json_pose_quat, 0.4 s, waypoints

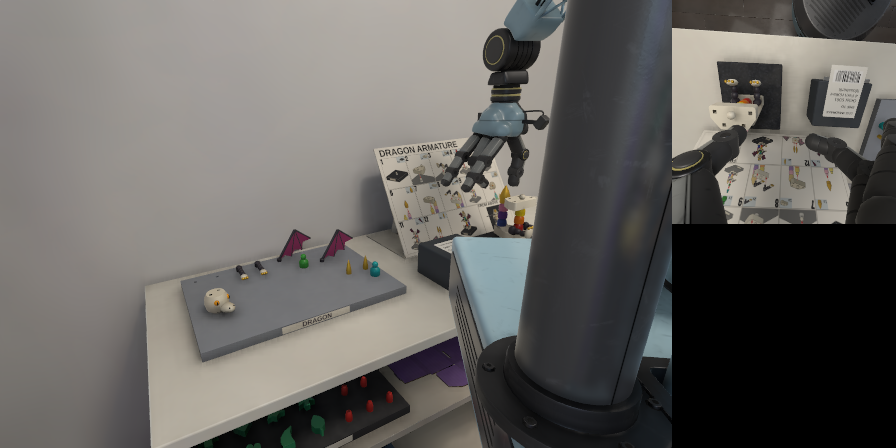R 655 76 201, 1 1 -100, -61 79 0, 77, tips 0 -63 176, 30 124 157, 0 38 167, -30 124 157. Camera -233 292 409, 93 17 -34, 17 -98 -4
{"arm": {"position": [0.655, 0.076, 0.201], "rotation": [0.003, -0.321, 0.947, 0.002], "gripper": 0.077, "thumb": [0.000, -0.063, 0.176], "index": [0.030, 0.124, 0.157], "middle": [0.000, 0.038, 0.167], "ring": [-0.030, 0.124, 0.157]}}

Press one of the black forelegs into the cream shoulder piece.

{"arm": {"position": [0.616, 0.171, 0.188], "rotation": [0.001, -0.324, 0.946, 0.011], "gripper": 0.050, "thumb": [0.000, -0.048, 0.173], "middle": [0.000, 0.024, 0.160]}}
